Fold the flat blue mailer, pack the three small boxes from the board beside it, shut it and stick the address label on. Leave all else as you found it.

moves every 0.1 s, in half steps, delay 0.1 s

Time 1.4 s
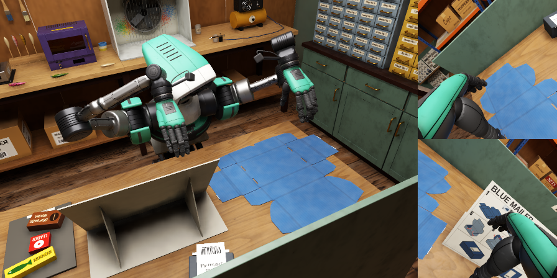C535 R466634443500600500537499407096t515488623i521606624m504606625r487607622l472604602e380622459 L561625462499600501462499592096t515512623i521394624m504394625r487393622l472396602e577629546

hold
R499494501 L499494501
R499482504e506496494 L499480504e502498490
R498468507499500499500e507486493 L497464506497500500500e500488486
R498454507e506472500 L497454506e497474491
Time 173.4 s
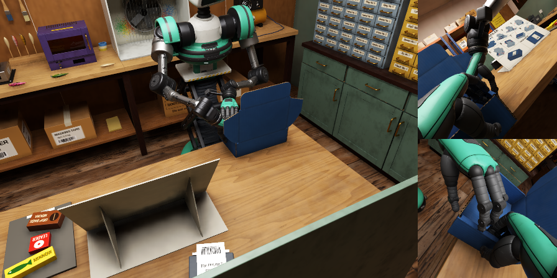C535 R508682508500600500594500535007t515538623i522559626m504561625r488561621l472561609e439640563 L508679527495580440507560580065t515492624i521410625m504415625r487414622l474416611e561673642

L501526499i500505500
L501528496i500508500
L501528496504498499500i501510501
Li500513501
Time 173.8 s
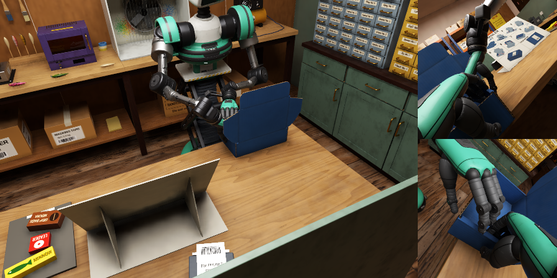C535 R508682508500600500594500535007t514538623i522559626m504560625r488561621l472561609e439640563 L508681527495579439507561579067t515492624i521406624m504415625r487414622l474416610e560674643

Li500515501
Rt502505499i499496499 Li500517501
Li500518501
Rt503510497i499494498m500498499r500499500 L501508496i500519501
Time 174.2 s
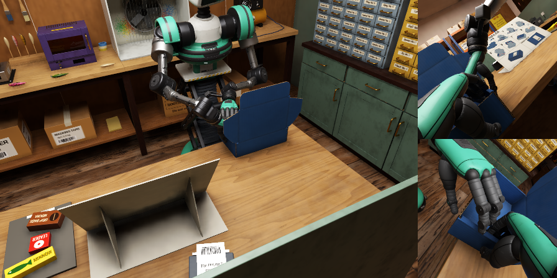C535 R508682508500600500594500535007t514538623i521559626m504560625r488561621l472561609e439640563 L508681527495578438506562578066t515492624i521407624m504415625r487414622l474416610e560674644

Rt503515494i500492497m500497499 L501482496i500521501
Rt503515494i500491497 L517458500511498497500i499520501
Rt503515494r500498499 L541442511517498497500i499516500
L566434520520498498500i499501500
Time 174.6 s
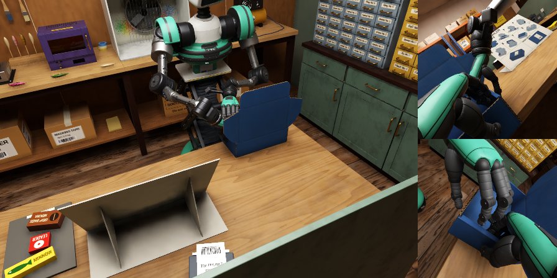C535 R508682507500600500594500535005t515540623i522559626m504560625r488561621l472561609e439641563 L512673527496583444506556582056t515492624i521428625m504415625r487414622l474416610e564672640

L580434523521496499500i500490500e563466481
Rr500499500 L587438524523496498500t500502500i500485500m500498500r500498500l499495499
L587444524524496499500t500503500i500488500m500497500r500497500l499494498
L590454527524494499500
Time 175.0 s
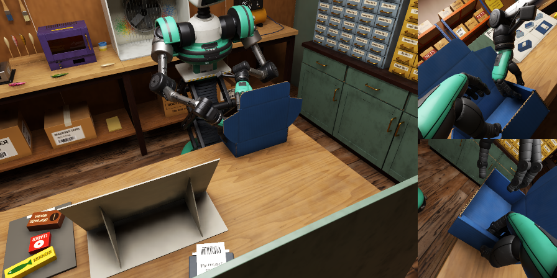C535 R508682507500600500594500535005t515540623i522559626m504560625r488561621l472561609e439641563 L527662532499589455505545589063t515493624i521416626m504414625r487413622l473414610e573666638

L597466531521492499500
L601474533521492499500
L601480533523490500500
L600480532523490500500
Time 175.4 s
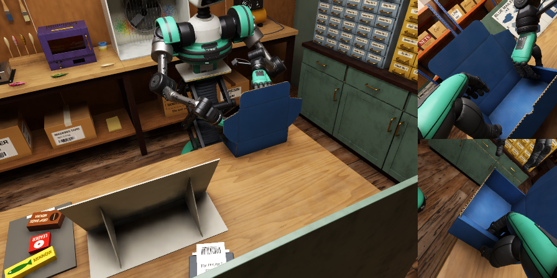C535 R508682507500600500594500535005t515540623i522559626m504560625r488561622l472561609e439641563 L547656539501595469500531595068t515495624i521412626m504412625r487411622l474413610e584660640

L600480532521490499500
L601480533521490499500
L601480533520490500500
L580484525517494500500
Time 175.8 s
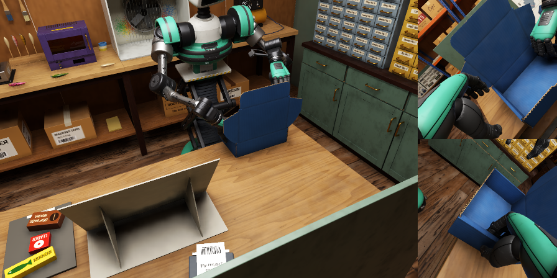C535 R508682507500600500594500535005t515540623i522559626m504560625r488561622l472561609e439641563 L571651548502599486492514599068t515495624i521412626m504412625r487411622l474413610e594653644

L539492512
L508498503
hold
hold
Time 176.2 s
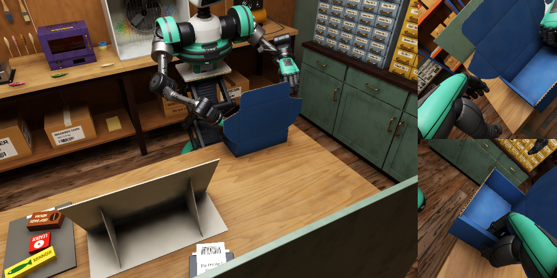C535 R508682507500600500594500535005t515540623i522559626m504560625r488561622l472561609e439641563 L576650549502599490491510599068t515495624i521412626m504412625r487411622l474413610e596651645

hold
hold
R499500504
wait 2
R499498501
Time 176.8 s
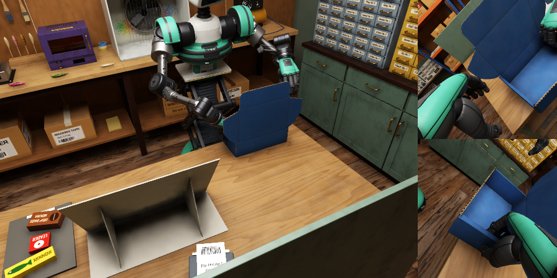C535 R508682508500600500594500535005t515540623i522559626m504560625r488561622l472561609e439641563 L576650549502599490491510599068t515495624i521412626m504412625r487411622l474413610e596651645

hold
hold
B504500500
B512500500
Rt503515494i499490497m500498500 B521501500
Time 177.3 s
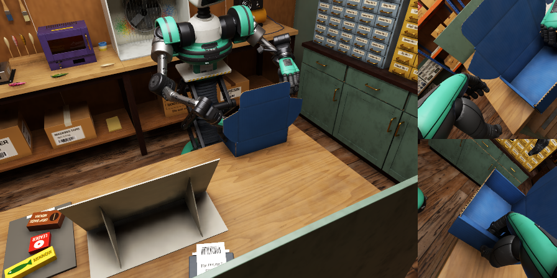C535 R509681507500600500594500535005t515540623i522559626m504560625r488561622l472561609e439641561 L576650548502599489491511599068t515495624i521412626m504412625r487411622l474413610e597651643

B527501500
B528501500
L501500499 B525501500
B517501500
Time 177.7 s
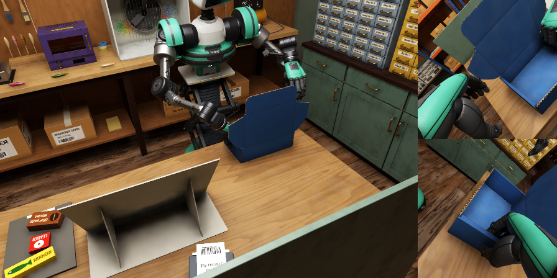C535 R513682496500600500593500535005t516540623i522559626m504560626r488561622l472561609e443641551 L581651537502599490491510599068t515495624i521412626m504412625r487411622l474413610e601651633

B508500500
hold
hold
hold
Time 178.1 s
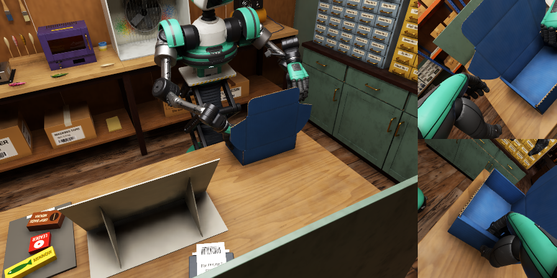C535 R514682494500600500594500535005t516540623i522559626m504560626r488561622l472561609e444641549 L581650536502599490491510599068t515495624i521412626m504412625r487411622l474413610e602651631

hold
Rt502512496i499492497
Rt501504499i500497499m500499500r500499500
Rt500499500i500501500m500501500r500501500l500501500
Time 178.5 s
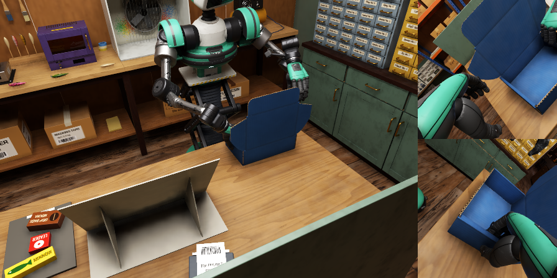C535 R514682494500600500594500535006t516539623i522559626m504561626r488561622l472561609e444641549 L581650535502599490491510599068t515495624i521412626m504412625r487411622l474413610e602651631

Rt500499500i500501500m500502500r500502500l500502500
Rt500498500i500502500m500502500r500503500l500503500
Rt500498500i500502500m500503500r500503500l500503500
Rt500494500i500507500m500505500r500505500l500505500
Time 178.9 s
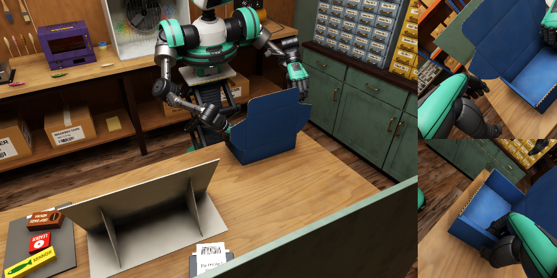C535 R514682494500600500594500535011t515537623i522562626m504563626r488564622l473564609e444641549 L581650535502599490491510599068t515495624i521412626m504412625r487411622l474413610e602651631

Rt500487500i499511499m500510499r500510500l500510500
Rt500484501i499512499m500512500r500511500l500512500
Rm500508500
Rt500493501m500503500
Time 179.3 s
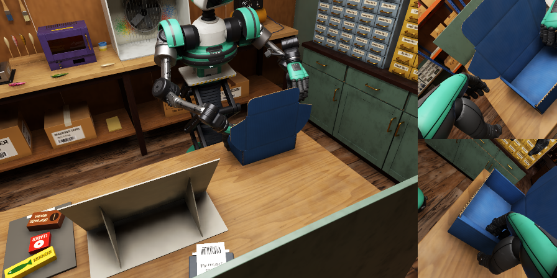C535 R514682494500600500594500535038t515522624i521574625m504575625r488575622l473576609e444641549 L581650535502599490491510599068t515495624i521412626m504412625r487411622l474413610e602651631

hold
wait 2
R500496500
R500474500
R500446500
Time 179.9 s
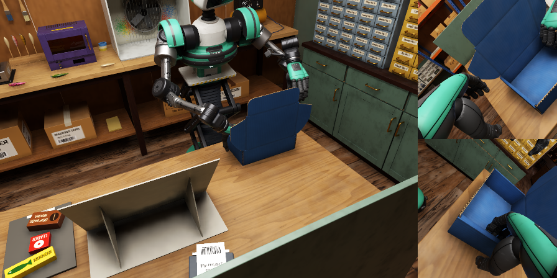C535 R514682494500600500594500535042t515519625i521575625m504575625r488576622l473577609e444641549 L581650535502599490491510599068t515495624i521412626m504412625r487411622l474413610e602651631

R499422504
R496410507t500498500i500501500m500502500r500502500l500502500
R490408510500504500500t500492500i500507500m500508500r500507500l500507500
R484420510501508499500t500487500i500512500m500513500r500512500l500513500
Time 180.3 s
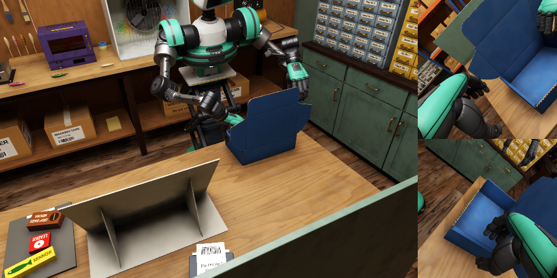C535 R513665495500600500594500535044t515518625i521576625m504576625r488577622l473579609e442636547 L581650535502599490491510599068t515495624i521412626m504412625r487411622l474413610e602651631

R470446509501520499500
R456472509501530496500
R448486509501536496500
R448488509500536494500
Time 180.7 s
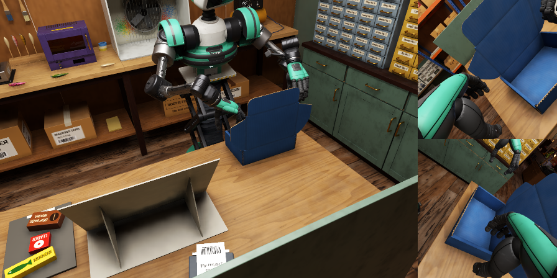C535 R506655497502600500598498519067t515506625i521587625m504588625r488588622l473590609e431638549 L581650535502599490491510599068t515495624i521412626m504412625r487411622l474413610e602651631

R448486509499536496500
R449486510501536496500
R449486510501536496500e433502528
R448488509501534496500
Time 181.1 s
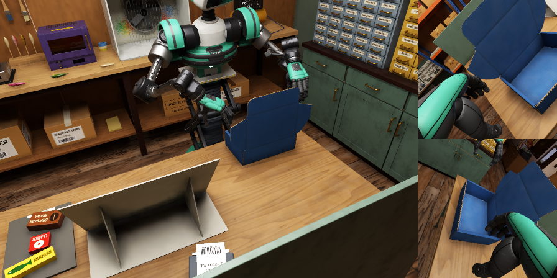C535 R497653499505600499600495496068t515505625i521588625m504588625r488588622l473590609e421641553 L581650535502599490491510599068t515495624i521412626m504412625r487411622l474413610e602651631

R446486508500534497500
R452488508500534497500
R470492507500522497500
hold
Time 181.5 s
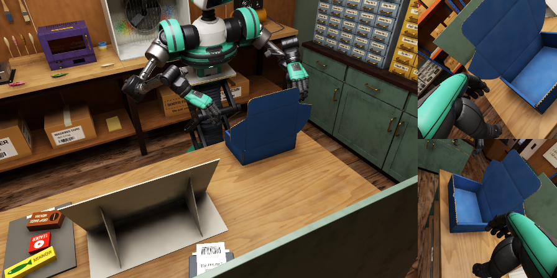C535 R485650501508600497595492469068t515505625i521588625m504588625r488588622l473590609e406640561 L581650535502599490491510599068t515495624i521412626m504412625r487411622l474413610e602651631

hold
R501500499
Rt500497500i500503500m500502500r500503500l499503499 L504498507
L528494537503498500500
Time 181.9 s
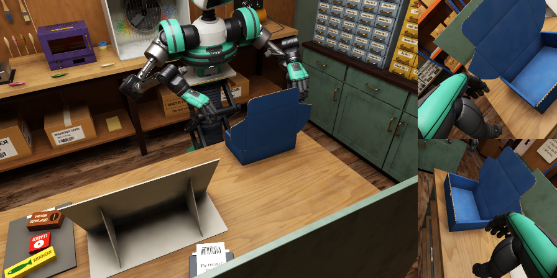C535 R485650501508600497594491468068t515505625i521588625m504588625r488588622l473590609e406640561 L581650535502599490491510599068t515495624i521412626m504412625r487411622l474413610e602651631

Rt500498500m500502500 L554490570504496501500
L569488592504494501500
L570490596504494501500
L570490593506494500500
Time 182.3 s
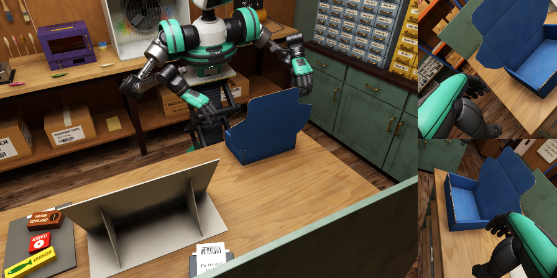C535 R485650501508600497595491469072t515503625i521590625m504590625r488591622l472592608e406640561 L592648550502600492488508599068t515495624i521412626m504412625r487411622l474413610e608649649

L569490592507494502500
L569488592507494502500e494500578
L570488593507494502500e482512565
L572490595507494502500
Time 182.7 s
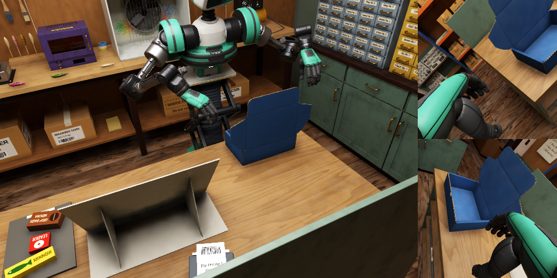C535 R485650501508600497595491469072t515503625i521590625m504590625r488591622l472592608e406640561 L604646567501600494484506599068t515495624i521412626m504412625r487411622l474413610e608648662

L570490593507494502500
L570490593508494500500
L565490587508494500500
L543494556
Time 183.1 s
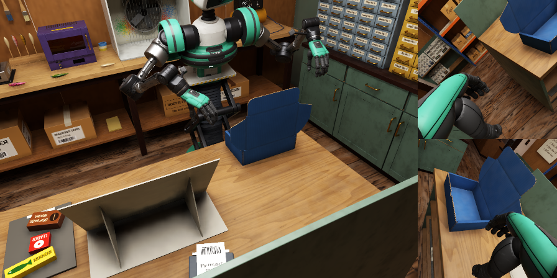C535 R485650501508600497595491469072t515503625i521590625m504590625r488591622l472592608e406640561 L619644586500600498480502598068t515495624i521412626m504412625r487411622l474413610e602652672

L517498523
hold
hold
hold
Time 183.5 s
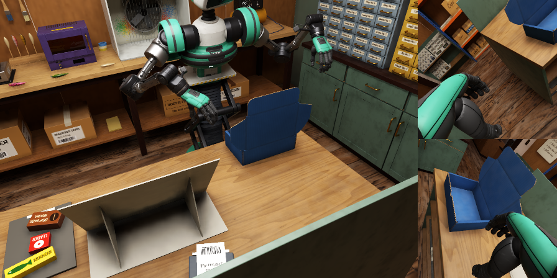C535 R485650501508600497595491469072t515503625i521590625m504590625r488591622l472592608e406640561 L624643593500600500478500598068t515495624i521412626m504412625r487411622l474413610e601653674

R492502494501504501500
R471512475504514507500e487482498
R437522452507528516500e473460498
R394530427511546523500e459442501
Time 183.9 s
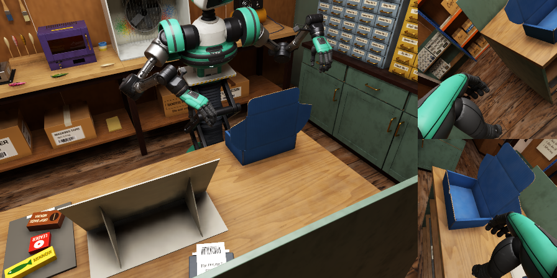C535 R483651499506600498593494465073t515503625i521590625m504591625r488591622l472592608e405639561 L624643593500600500478500598068t515495624i521412626m504412625r487411622l474413610e601653674

R345530411511562526500e449428508
R294526407509576527500e442420520
R247514416504588527500e439416531
R211502440501594524500e438422546
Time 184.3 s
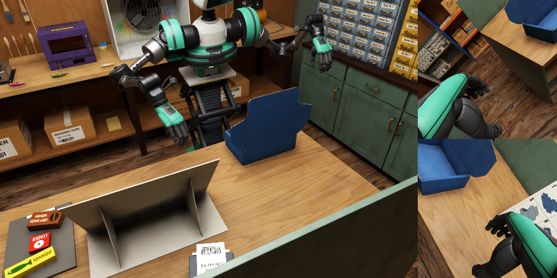C535 R452657482490599508571513430073t515503625i521590625m504591625r488591622l472592608e395625563 L624643593500600500478500598068t515495624i521412626m504412625r487411622l474413610e601653674

R199490473498594521500e442432556
R214482506494588517500e449444560
R255480528494574514500e461460554
R318484536494556511500e472472543
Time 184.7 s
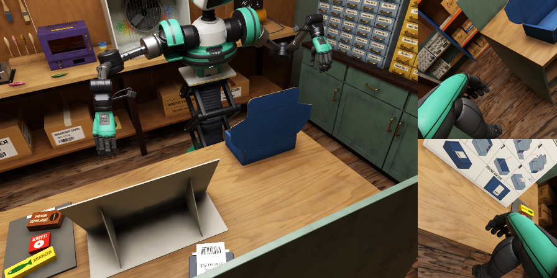C535 R386655476485597518504518402073t515503625i521590625m504591625r488591622l472592608e382609576 L624643593500600500478500598068t515495624i521412626m504412625r487411622l474413610e601653674

R393490528496532507500
R457496513499512504500
hold
hold
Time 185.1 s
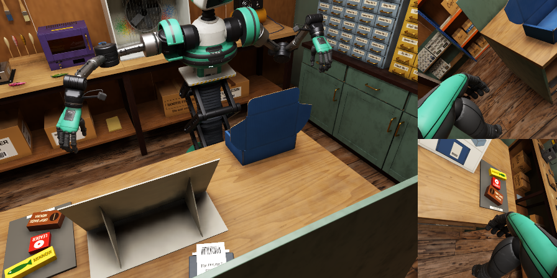C535 R366654481485597519483516403073t515503625i521590625m504591625r488591622l472592608e380607579 L624643593500600500478500598068t515495624i521412626m504412625r487411622l474413610e601653674

R501500499500500500500
hold
B500494504
B501485511
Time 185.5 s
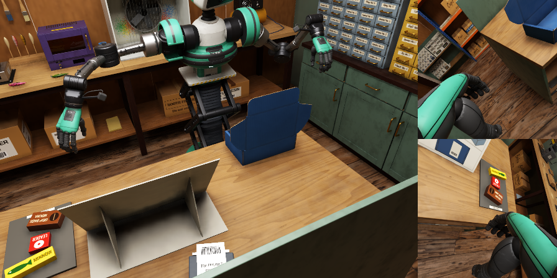C535 R366654480485597519483516403073t515503625i521590625m504591625r488591622l472592608e380607579 L624643593500600500478500598068t515495624i521412626m504412625r487411622l474413610e601653674

B502473519
B502464526
B503455532
R496502499 B504449537
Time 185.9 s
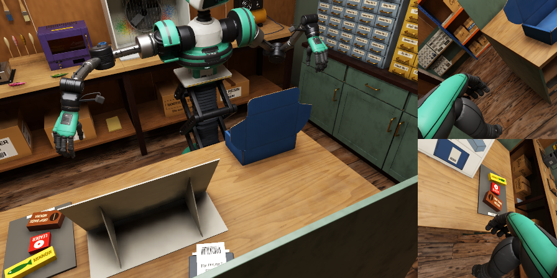C535 R366653470484597518488516402073t515503625i521590625m504591625r488591622l472592608e374607569 L618644596500600500474500596068t515495624i521412626m504412625r487411622l474413610e590653675

B504444540
B504443541
B505443540
R500500500 B504446538
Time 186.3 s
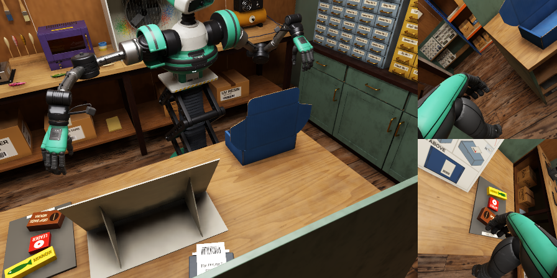C535 R366654444482597516500516401073t515503625i521590625m504591625r488591622l472592608e361607541 L600643601500600500462500592068t515495624i521412626m504412625r487411622l474413610e560653676

B503451535
B503459530
B502468523
L506502503 B501479515
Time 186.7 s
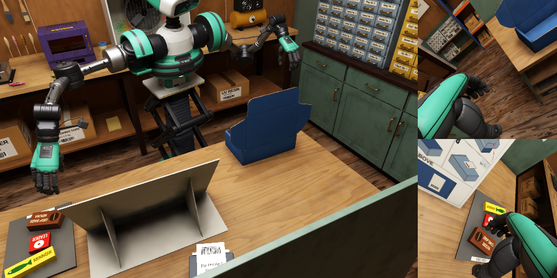C535 R368654425481597514510516402073t515503625i521590625m504591625r488591622l472592608e355607522 L586643603500600501453500588068t515495624i521412626m504412625r487411622l474413610e541653674

hold
hold
hold
hold
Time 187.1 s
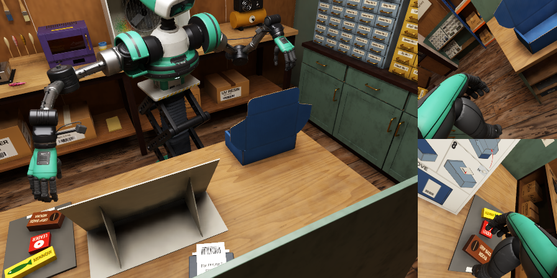C535 R369654421481597514511516402073t515503625i521590625m504591625r488591622l472592608e354607520 L584643603500600501451500587068t515495624i521412626m504412625r487411622l474413610e539653674

hold
hold
hold
hold
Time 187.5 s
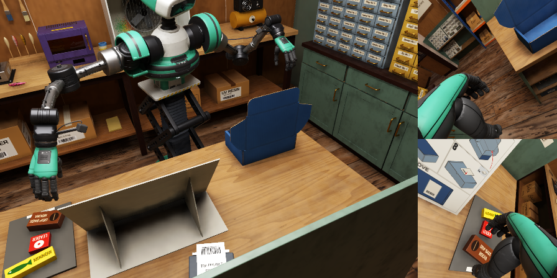C535 R369654421481597514511516402073t515503625i521590625m504591625r488591622l472592608e354607520 L584643603500600501451500587068t515495624i521412626m504412625r487411622l474413610e539653674

R463522491493502490500t500499500i500501500m500501500r500501500l500502499
R421548479483506480500
R397560474479510476500i500501500m500501500r500501500
R404554476479508476500
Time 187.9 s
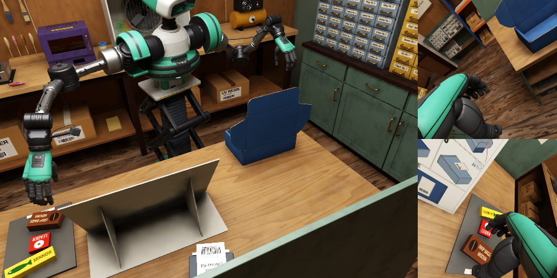C535 R362659419487599509511511401074t515502625i521591625m504591625r488592622l473591608e352607521 L584643603500600500451500587068t515495624i521412626m504412625r487411622l474413610e539653674

R437532483485506484500
R473510492
hold
hold
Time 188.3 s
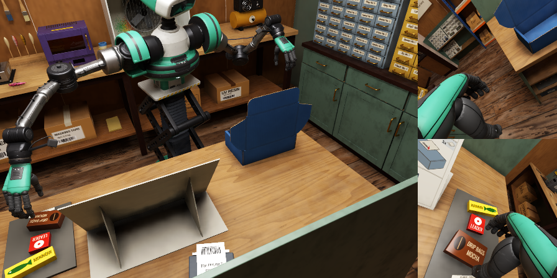C535 R350666415499600500507500400075t515502625i521591625m504592625r488592622l473591609e351607522 L584643603500600500451500587068t515495624i521412626m504412625r487411622l474413610e539653674

hold
R499500501
R499514501
R500538500
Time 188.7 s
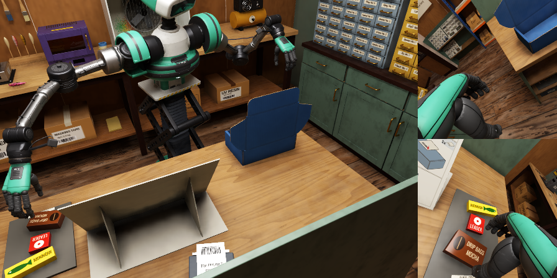C535 R349666415499600500507500400075t515502625i521591625m504592625r488592622l473591609e351607522 L584643603500600500451500587068t515495624i521412626m504412625r487411622l474413610e539653674

R500556500
R499560501
R499554501
R500544500
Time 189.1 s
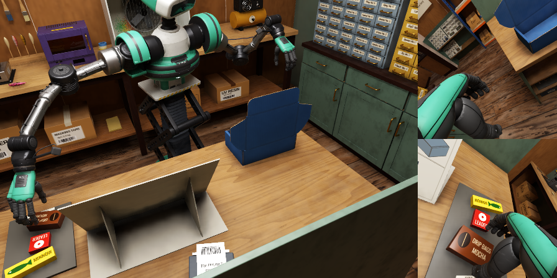C535 R349677415499600500507500400075t515502625i521591625m504592625r488592622l473591609e353610521 L584643603500600500451500587068t515495624i521412626m504412625r487411622l474413610e539653674

R500538500
R500536500
R499526501
R500514500
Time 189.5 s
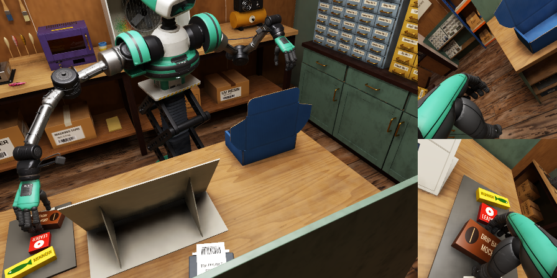C535 R349686415499600500507500400075t515502625i521591625m504592625r488592622l473591609e355613519 L584643603500600500451500587068t515495624i521412626m504412625r487411622l474413610e539653674

R500502500
hold
Rt500502500i500498500m500497500r500498500l500497501
Rt500504500i500495500m500495500r500496500l500495501
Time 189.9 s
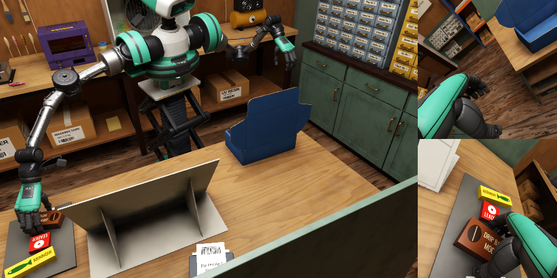C535 R349686415499600500507500400074t515502625i521591625m504592625r488592622l473591609e355613519 L584643603500600500451500587068t515495624i521412626m504412625r487411622l474413610e539653674

Rm500495500r500496500l499496500
Rt500504500i500495500m500495500r500495500l499499499
Rt500504500i500495500m500495500r500495500l499502499
Rt500504500i500495500m500495500r500495500l499503498
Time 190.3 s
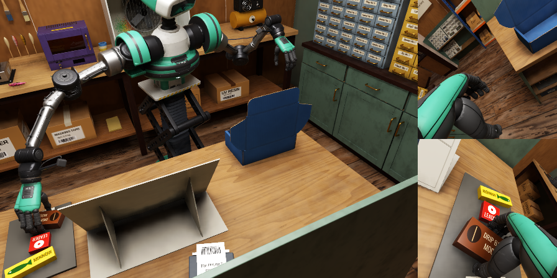C535 R349686415499600500507500400064t515507625i521585625m504585625r488586622l473583611e355613519 L584643603500600500451500587068t515495624i521412626m504412625r487411622l474413610e539653674

Rt500504500i500495500m500495500r500495500l499508498
Rt500504500i500495500m500495500r500495500
Rt500504500i500495500m500495500r500495500
Rt500503500i500499500m500499500r500495500
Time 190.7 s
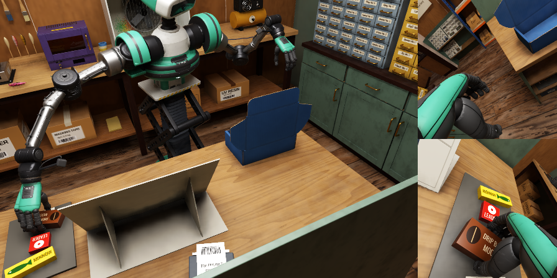C535 R349686415499600500507500400055t515509625i521580626m504579625r488579622l472590609e355613519 L584643603500600500451500587068t515495624i521412626m504412625r487411622l474413610e539653674

Rt500509499i500497499
Rt500515498i500495499m500498499r500498500
Rt500515498i500494499m500497499
Rt500516498i500491499m500495499l500499500
